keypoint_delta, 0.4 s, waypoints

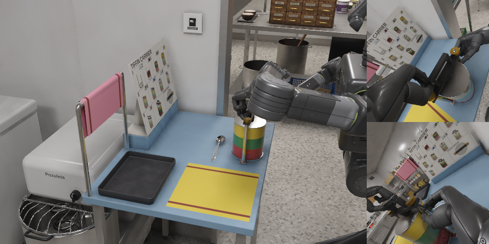R 280 687 1408, -40 13 -91, -92 0 40, 6, tips 15 35 124, 24 56 126, 7 57 126, -10 43 56, -22 42 51. L 225 626 1283, 0 100 1, 63 1 -78, 0, tips 26 -49 117, 22 -52 124, 6 -52 123, -10 -43 56, -22 -42 51. Base. Camera 1642, 0 45 89, 100 0 0

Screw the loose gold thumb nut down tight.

R500500501494500503506501498t501520493i498490496m498487493r500500500l500500500 L499501495513500483486500515t489524507i502484501m501488501r500502508l501503508 B500500500
